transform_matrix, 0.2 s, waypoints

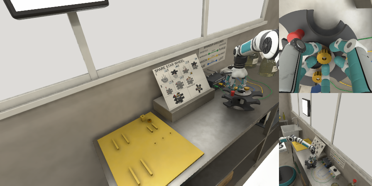R 523 -531 953, 0 0 -100, 5 -100 0, 37, tips 0 -26 146, 25 -9 147, 16 22 147, -16 22 146, -25 -8 146. Base. Camera 105 424 1489, 78 -39 -48, -52 -84 -16
matrix: 0.999 0.048 -0.003 0.523 0.048 -0.999 0.003 -0.531 -0.003 -0.003 -1.000 0.953; gripper: 0.037; thumb: 0.000 -0.026 0.146; index: 0.025 -0.009 0.147; middle: 0.016 0.022 0.147; ring: -0.016 0.022 0.146; little: -0.025 -0.008 0.146
base: 0.000 0.000 0.000

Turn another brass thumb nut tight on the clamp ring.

matrix: 0.877 0.481 -0.005 0.524 0.481 -0.877 0.002 -0.530 -0.004 -0.004 -1.000 0.953; gripper: 0.038; thumb: 0.000 -0.027 0.146; index: 0.025 -0.008 0.147; middle: 0.016 0.021 0.147; little: -0.026 -0.008 0.146
